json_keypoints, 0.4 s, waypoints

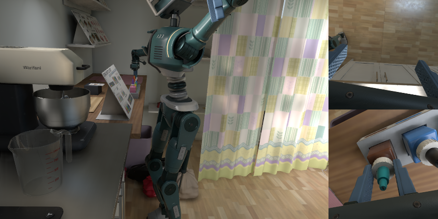R 40 -796 962, 0 0 -100, 45 89 0, 32. L 143 607 1383, -29 13 -95, 42 91 0, 110. Base. Camera 533 1240 1321, -34 -89 -30, -94 34 5
{"right": {"points": [39.8, -796.0, 1082.0, 28.1, -819.6, 962.1, 51.6, -773.2, 961.9]}, "left": {"points": [177.9, 591.6, 1496.6, 170.6, 666.4, 1382.8, 116.1, 548.4, 1382.9]}, "base": [0.0, 0.0, 0.000]}

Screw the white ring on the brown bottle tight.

{"right": {"points": [39.9, -796.0, 1082.0, 24.8, -826.4, 962.1, 55.3, -766.3, 961.9]}, "left": {"points": [177.9, 591.8, 1496.4, 170.7, 666.7, 1382.6, 116.2, 548.7, 1382.6]}}
